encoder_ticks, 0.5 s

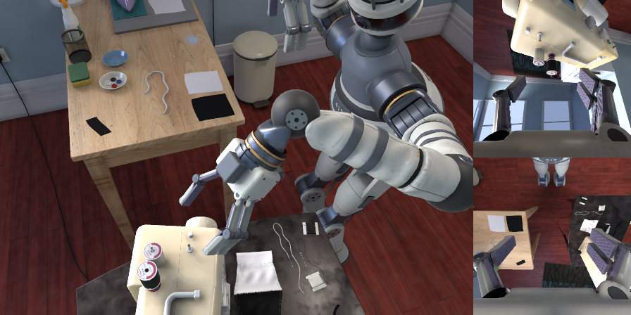R joints 170 2 75 61 -27 -111 63, 281 4 497, 0 0 -100, 0 100 0, 120. L joints 153 52 69 87 84 77 -134, 548 356 420, 69 17 -71, -24 97 0, 92. Torso joints 413. Camera 582 674 984, -18 -60 -78, -96 29 0
3981,2072,2901,2742,1737,780,2761,120,3785,2645,2836,3039,3008,2928,525,92,413

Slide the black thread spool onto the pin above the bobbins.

done
